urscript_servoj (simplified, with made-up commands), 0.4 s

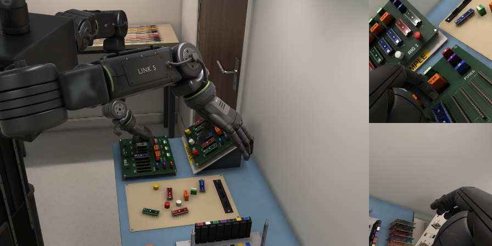R joints 122 34 -112 104 79 -67 73, 559 -100 503, 0 0 -100, 100 0 0, 81, tips 13 -10 103, 18 89 104, 3 90 105, -11 90 102, -24 88 86. L joints -7 81 -75 111 144 50 -42, 206 414 60, 0 0 -100, -92 -39 0, 30, tips 14 -16 105, 20 -59 106, 5 -59 105, -8 -34 55, -18 -32 50. Torso joints 922. Base. Camera 640 -829 1020, -19 82 -54, 97 24 3
right: servoj([2.1285, 0.5926, -1.9579, 1.8121, 1.3832, -1.1699, 1.2722])
right: rq_move(0)
right: set_thumb([0.013, -0.010, 0.103])
right: set_index([0.018, 0.089, 0.104])
right: set_middle([0.003, 0.090, 0.105])
right: set_ring([-0.011, 0.090, 0.102])
right: set_little([-0.024, 0.088, 0.086])
left: servoj([-0.1226, 1.4074, -1.3057, 1.9398, 2.5177, 0.8720, -0.7390])
left: rq_move(160)
left: set_thumb([0.014, -0.016, 0.105])
left: set_index([0.020, -0.059, 0.106])
left: set_middle([0.005, -0.059, 0.105])
left: set_ring([-0.008, -0.034, 0.055])
left: set_little([-0.018, -0.032, 0.050])
set_torso([0.922])
set_base([0.000, 0.000, 0.0000])

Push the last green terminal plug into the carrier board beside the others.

left: servoj([0.1226, 1.3919, -1.2619, 1.8592, 2.5348, 0.3308, -1.3059])
left: set_thumb([0.012, -0.018, 0.105])
left: set_index([0.020, -0.060, 0.106])
left: set_middle([0.005, -0.060, 0.105])
left: set_ring([-0.008, -0.034, 0.056])
set_base([0.000, 0.000, -0.0003])
